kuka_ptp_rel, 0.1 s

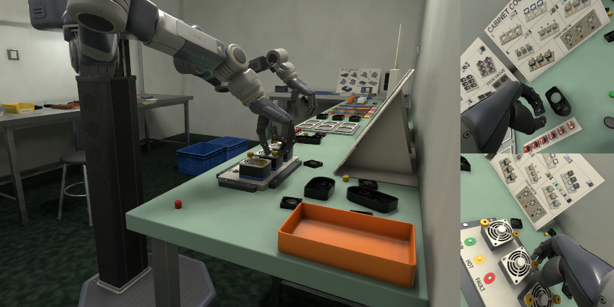R joints 33 105 -107 102 70 -46 57, 510 -55 69, -1 -1 -100, 90 44 -1, 16, tips 15 32 124, 24 63 126, 6 63 125, -10 41 64, -22 40 57. L joints 90 74 -76 106 71 -71 12, 450 405 98, 0 0 -100, -100 0 0, 22, tips 16 -28 125, 24 -65 125, 6 -65 125, -10 -40 66, -22 -40 59. Torso joints 477. Base. Camera 774 -791 267, -45 85 -26, 88 47 0

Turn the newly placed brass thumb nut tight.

R: PTP_REL {A1 1.18, A2 -1.19, A3 0.83, A4 -2.03, A5 7.93, A6 1.88, A7 -14.50}
R: GRIP(16.1)
R: SET_ring({ring_x 0.0, ring_y 0.3, ring_z 1.1})
L: GRIP(21.9)
